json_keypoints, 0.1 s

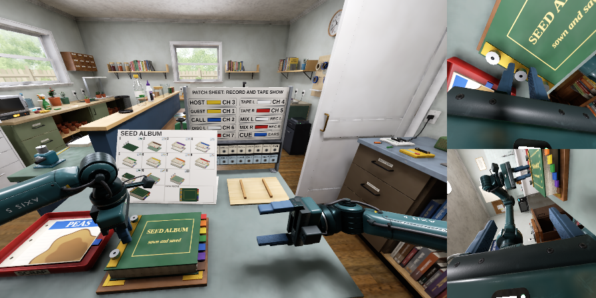R 370 -109 149, -3 100 -6, -1 -6 -100, 96. L 418 248 81, 2 -1 -100, -92 -39 -1, 26. Base. Camera 121 -4 472, 90 -4 -43, -4 -100 0
{"right": {"points": [373.8, -228.8, 156.9, 370.5, -105.4, 207.3, 369.7, -112.8, 91.3]}, "left": {"points": [415.7, 249.1, 201.3, 396.8, 239.4, 81.0, 439.1, 257.1, 81.6]}, "base": [0.0, 0.0, 0.000]}

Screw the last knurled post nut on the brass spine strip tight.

{"right": {"points": [373.8, -228.8, 156.8, 370.5, -105.4, 207.1, 369.7, -112.8, 91.1]}, "left": {"points": [416.6, 249.1, 204.3, 397.8, 239.4, 83.9, 440.1, 257.0, 84.7]}, "base": [0.2, 0.1, 0.000]}
